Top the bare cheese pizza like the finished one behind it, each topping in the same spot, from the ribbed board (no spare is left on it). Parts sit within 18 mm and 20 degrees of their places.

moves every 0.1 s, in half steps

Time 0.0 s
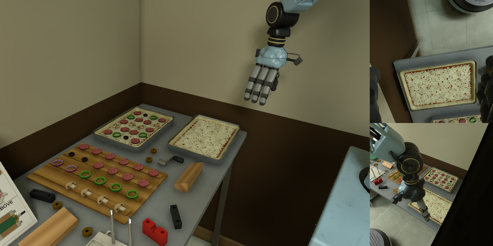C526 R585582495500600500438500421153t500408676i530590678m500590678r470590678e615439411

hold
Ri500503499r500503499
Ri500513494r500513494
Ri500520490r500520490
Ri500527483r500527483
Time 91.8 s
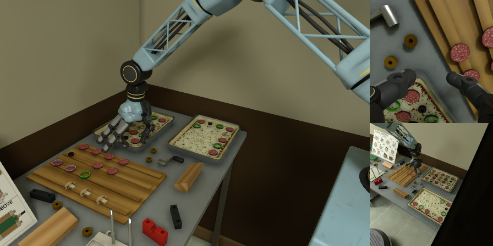C526 R461632470497600502416498445046t500464676i530624657m500534678r470625657e541485431

R415502424498492499500
R415504424498490499500
R415508424498490499500
R415510424498492499500
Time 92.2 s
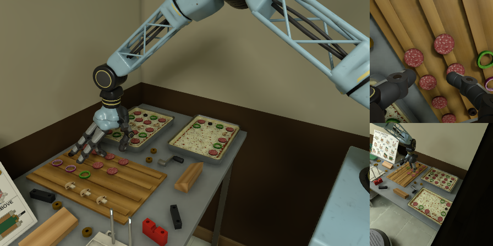C526 R444633454498600500420498440046t500464676i530624657m500534678r470625657e529490424

R419512426497492501500
R426512432497492501500
R440514445500494500500
R456518460500496500500
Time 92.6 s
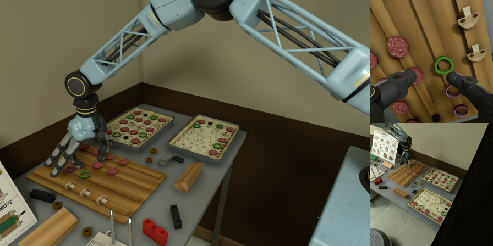C526 R430635441499600499423498436046t500464676i530624657m500534678r470625657e519497417

R474514477
R491508492
hold
hold
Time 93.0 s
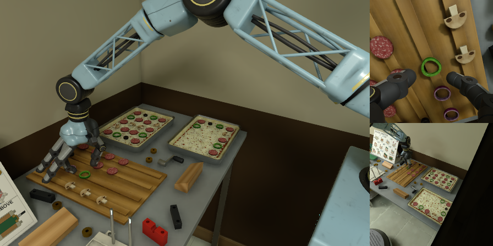C526 R426637437499600499423498436046t500464676i530624657m500534678r470625657e517500416

hold
R502520501
R503538499500498500500t500502500m500498500
R502542497t500503499i500499501m500497499
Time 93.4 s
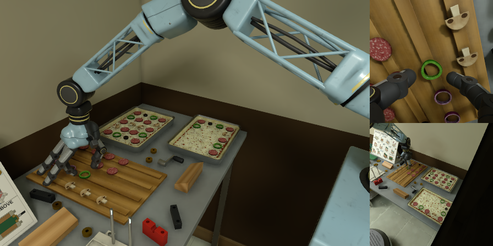C526 R426641437499600499424498435046t500464676i530624657m500533678r470625657e516502416

R501528498t500504499i500495505m500495499r500497503
Rt500501500i500501500m500499500r500500499
R502504501r500501499
R500500500r500502498
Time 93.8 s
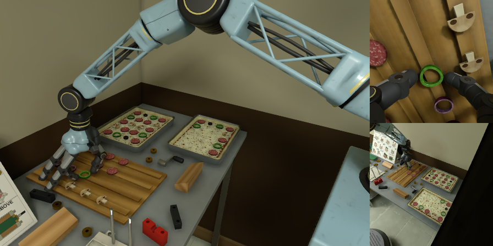C526 R426645437499600499424498435041t500467676i530623658m500530677r470623658e515504416

Rt500501500m500499500
Rt500505500m500496500
hold
Rm500496500
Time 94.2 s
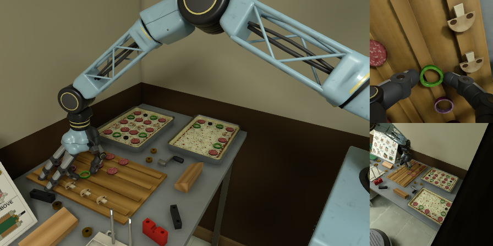C526 R426645437499600499424498435034t500470676i530624658m500527678r470624657e515504416

Rt500504500m500496500
Rt500501500m500498500
Rt500502499i500498502m500497499r500495504
Rt500503499i500496504m500495499r500493506
Ri500495504r500492506
Ri500496504m500496499r500493506
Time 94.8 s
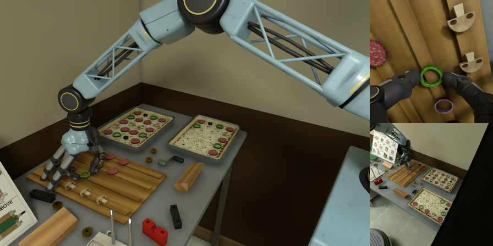C526 R426645437499600499424498435032t500471676i530620661m500526678r470618662e515504416

Ri500496503r500493505
R500498500
R500486500
R503472502i500503498m500497499
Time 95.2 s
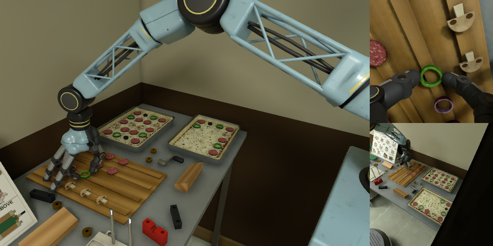C526 R426644437499600499424498435031t500471676i530612667m500526678r470611667e515503416

R522460513500502500500
R546458528500504500500i500505496r500501500
R571462545500506500500
R586470554500506500500
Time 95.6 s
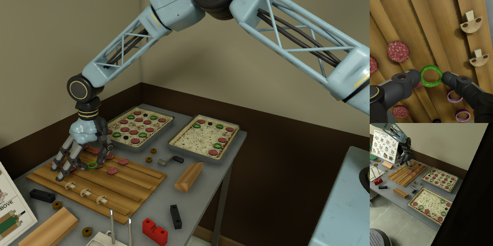C526 R434636442498600499423498437031t500472676i530615666m500526678r470613667e522494418

R593480558498506499500r500501499
R594486557498506499500
R596490558498506499500
R596490558500506500500
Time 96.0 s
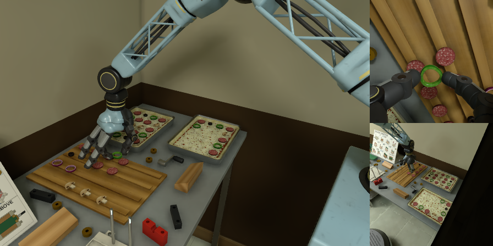C526 R453633454498600499420498440031t500472676i530614666m500526678r470613666e534485425

R596494558500506500500
R593496558500506500500e564478536
R595498559498506499500e564482536
R595498559498506499500e563482531
